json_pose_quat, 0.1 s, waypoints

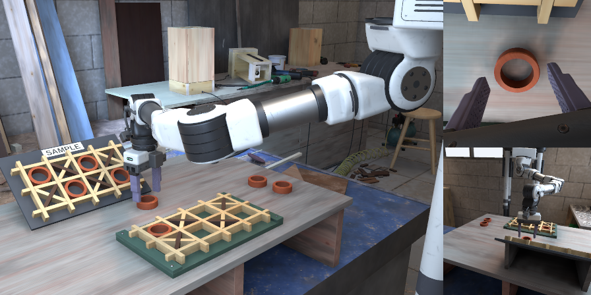R 807 41 39, 0 0 -100, -1 -100 0, 68. Base. Camera 91 888 515, 48 -82 -31, -86 -51 1
{"arm": {"position": [0.807, 0.041, 0.039], "rotation": [0.001, -1.000, 0.007, 0.000], "gripper": 0.068}, "base": [0.000, 0.000, 0.000]}

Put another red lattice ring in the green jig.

{"arm": {"position": [0.807, 0.042, 0.030], "rotation": [-0.001, -1.000, 0.001, -0.001]}}
